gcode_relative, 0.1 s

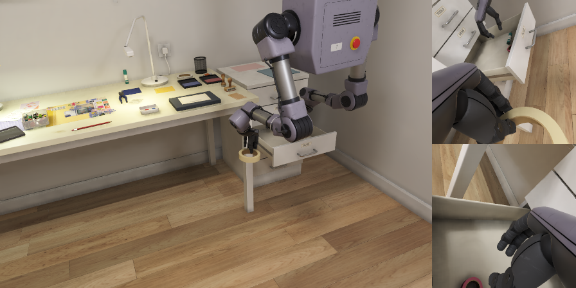R 414 -212 503, 1 0 -100, 75 66 0, 34, tips 15 23 124, 23 71 125, 5 71 125, -13 71 122, -33 72 110. L 252 167 552, 0 0 -100, -53 85 0, 6, tips 15 -34 124, 21 -55 126, 5 -54 125, -11 -49 121, -29 -49 109. Base. Camera -921 911 1302, 81 -38 -46, -45 -89 -7

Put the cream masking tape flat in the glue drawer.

T1 G91 G1 X-2.3 Y2.1 Z7.9 A0.0 B0.0 C0.0 S45.9
T2 G91 G1 X-2.3 Y-1.9 Z-3.6 A0.0 B0.0 C0.0 S0.0
